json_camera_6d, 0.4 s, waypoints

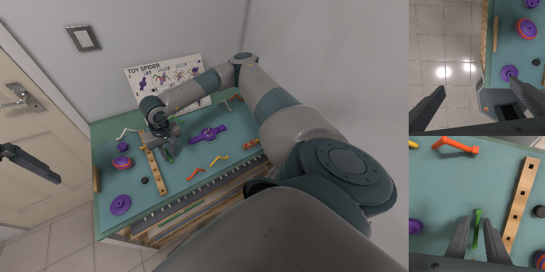R -155 88 632, -2 64 77, -84 41 -36, 26. L -433 141 337, 0 65 76, 78 -48 41, 128. Base. Head -39 49. Camera 1381, 0 -65 -76
{"right": {"position": [-0.155, 0.088, 0.632], "rotation": [0.541, 0.653, -0.531, -0.841, 0.408, -0.356], "gripper": 0.026}, "left": {"position": [-0.433, 0.141, 0.337], "rotation": [-0.631, -0.587, 0.508, 0.776, -0.477, 0.413], "gripper": 0.128}, "base": [0.000, 0.000, 0.000], "head": [-0.682, 0.855]}

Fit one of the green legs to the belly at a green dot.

{"right": {"position": [-0.155, 0.093, 0.638], "rotation": [0.541, 0.654, -0.529, -0.841, 0.407, -0.356], "gripper": 0.026}, "left": {"position": [-0.432, 0.141, 0.337], "rotation": [-0.631, -0.587, 0.507, 0.776, -0.477, 0.413], "gripper": 0.128}, "base": [0.000, 0.000, 0.000], "head": [-0.679, 0.856]}
